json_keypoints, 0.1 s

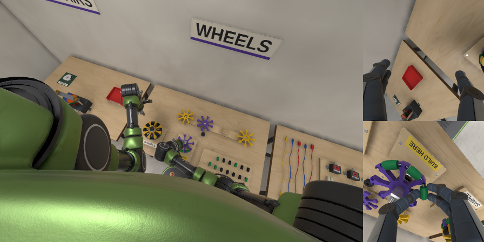R 303 107 101, 22 5 -97, -64 77 -10, 11, tips 0 -14 145, 12 15 146, -12 14 147. L 488 405 217, 51 23 -83, -75 -34 -56, 126, tips 0 75 145, 12 -74 147, -12 -74 147. Base. Camera 89 18 1033, 39 11 -91, 27 -96 0
{"right": {"points": [275.8, 101.2, 218.0, 312.5, 95.5, 102.8, 292.5, 119.5, 99.5], "thumb": [0.0, -14.1, 145.2], "index": [11.5, 14.9, 146.3], "middle": [-11.5, 13.9, 146.7]}, "left": {"points": [427.0, 376.9, 315.9, 433.3, 379.7, 175.5, 543.5, 429.4, 257.5], "thumb": [0.0, 75.2, 145.4], "index": [11.5, -74.1, 146.5], "middle": [-11.5, -74.1, 146.5]}, "base": [0.0, 0.0, 0.000]}

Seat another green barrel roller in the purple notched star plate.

{"right": {"points": [279.8, 105.0, 215.5, 308.6, 99.7, 98.7, 295.8, 114.9, 96.6], "thumb": [0.0, -6.2, 141.9], "index": [11.5, 9.6, 144.3], "middle": [-11.5, 6.6, 144.5]}, "left": {"points": [427.1, 377.0, 315.7, 433.3, 379.8, 175.4, 543.6, 429.6, 257.4]}, "base": [-0.3, 0.1, 0.000]}
